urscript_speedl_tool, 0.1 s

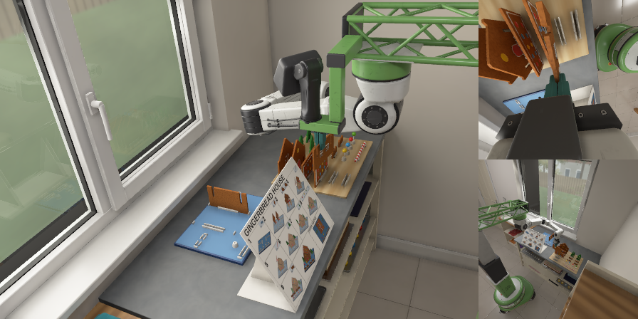R 222 851 1457, 0 100 0, 81 0 -58, 6. Base. Camera 1052, -6 52 85, 99 11 0

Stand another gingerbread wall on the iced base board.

speedl(in_tool([-0.229, -0.099, -0.004, -0.03, -0.01, 0.70]), a=5)
rq_move(255)
set_base([0.000, 0.000, 0.00])
